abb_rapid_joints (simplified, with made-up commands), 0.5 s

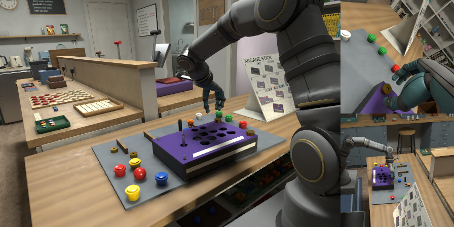R joints 20 22 20 93 -47 71 105, 507 -126 119, 0 0 -100, 2 -100 0, 35, tips 12 15 104, 20 63 106, 5 63 106. Torso joints 447. Base. Camera -64 377 358, 83 -47 -31, -51 -86 -6
MoveAbsJ [20.4,21.9,20.1,92.8,-47.0,71.2,104.9], v10, fine, tool0;
g_MoveTo 35.1;
Set_thumb [12.2,15.3,104.3];
Set_index [19.6,62.9,105.8];
Set_middle [5.1,63.1,105.6];
Set_torso [447.1];
Set_base [0.0,0.0,0.0];

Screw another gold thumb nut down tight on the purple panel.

MoveAbsJ [19.3,15.9,27.2,103.1,-49.8,48.5,81.8], v200, fine, tool0;
g_MoveTo 35.0;
Set_thumb [12.0,15.5,104.8];
Set_index [19.5,62.8,105.9];
Set_middle [4.9,62.3,105.4];
Set_base [-0.1,0.2,0.0];
